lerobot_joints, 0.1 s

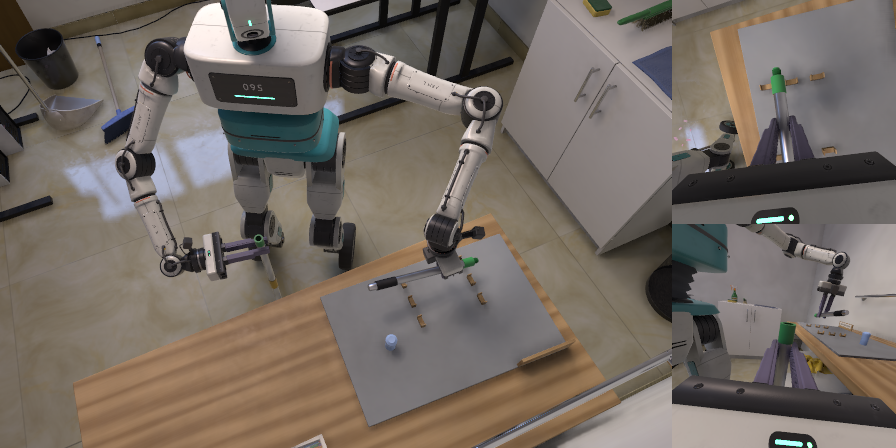R joints 36 25 -68 57 -34 79 -119, 362 9 52, -35 94 0, 94 35 0, 21. L joints 92 75 -109 93 82 -83 -45, 400 507 94, -11 17 -98, 91 42 -3, 21. Torso joints 372. Base. Camera 985 326 1309, -49 -8 -87, -12 99 -3
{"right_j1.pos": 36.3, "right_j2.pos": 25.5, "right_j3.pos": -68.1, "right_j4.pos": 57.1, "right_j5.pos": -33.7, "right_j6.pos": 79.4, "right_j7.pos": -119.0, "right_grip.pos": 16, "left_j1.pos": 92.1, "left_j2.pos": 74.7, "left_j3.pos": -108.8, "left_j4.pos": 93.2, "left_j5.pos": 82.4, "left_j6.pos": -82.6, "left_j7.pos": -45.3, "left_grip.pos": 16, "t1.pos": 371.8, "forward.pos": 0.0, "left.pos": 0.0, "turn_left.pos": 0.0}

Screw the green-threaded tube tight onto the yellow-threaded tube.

{"right_j1.pos": 36.2, "right_j2.pos": 25.2, "right_j3.pos": -68.1, "right_j4.pos": 56.5, "right_j5.pos": -33.7, "right_j6.pos": 79.6, "right_j7.pos": -119.4, "right_grip.pos": 0, "left_j1.pos": 93.1, "left_j2.pos": 77.2, "left_j3.pos": -106.5, "left_j4.pos": 99.9, "left_j5.pos": 90.4, "left_j6.pos": -80.2, "left_j7.pos": -45.8, "left_grip.pos": 0, "t1.pos": 374.4, "forward.pos": 0.1, "left.pos": 0.2, "turn_left.pos": 0.0}
